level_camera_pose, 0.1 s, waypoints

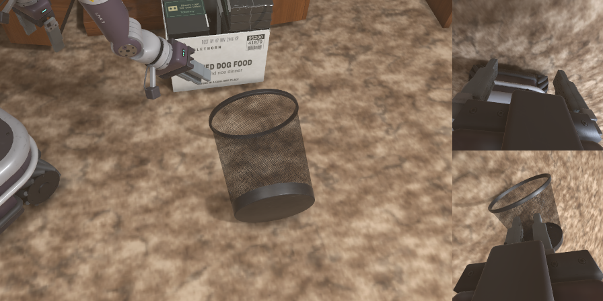R -44 815 729, 66 73 19, 75 -63 -20, 20. L -452 826 866, 0 100 0, 82 0 -58, 94. Camera 1170, 2 84 54, 100 -2 0
R489704432566573519575437480020 L387706466500600500582500442094

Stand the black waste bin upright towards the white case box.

R491701439574565514567427488020 L387707466500600500582500442094
